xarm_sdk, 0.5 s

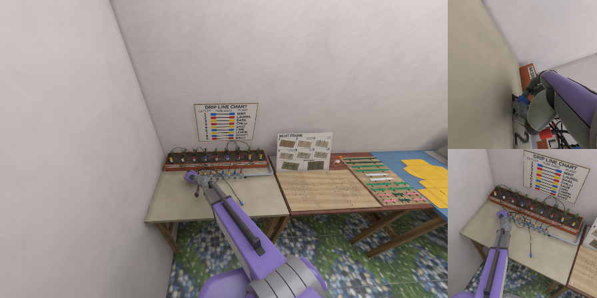R 762 229 25, 57 -2 -82, 51 80 33, 0, tips 18 37 103, 19 60 104, 7 32 69, -8 29 63, -17 31 56. Base. Camera 39 152 893, 74 -17 -64, -23 -97 0
arm.set_servo_cartesian([761.8, 229.1, 25.0, 158.3, 27.7, 137.1])
arm.set_gripper_position(0)
arm.move_thumb(17.7, 36.6, 103.3)
arm.move_index(19.3, 59.8, 103.7)
arm.move_middle(7.0, 32.1, 69.0)
arm.move_ring(-7.6, 28.7, 63.2)
arm.move_little(-16.9, 31.1, 55.6)
base.move(0.0, 0.0, 0.0)

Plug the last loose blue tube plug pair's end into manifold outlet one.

arm.set_servo_cartesian([762.5, 228.2, 37.9, 164.3, 34.7, 131.8])
arm.set_gripper_position(2)
arm.move_thumb(18.7, 47.7, 97.2)
arm.move_index(21.0, 48.8, 96.7)
arm.move_middle(6.9, 32.0, 69.7)
arm.move_ring(-8.2, 28.4, 61.8)
arm.move_little(-15.9, 31.0, 56.6)
base.move(-0.1, -0.2, 0.0)
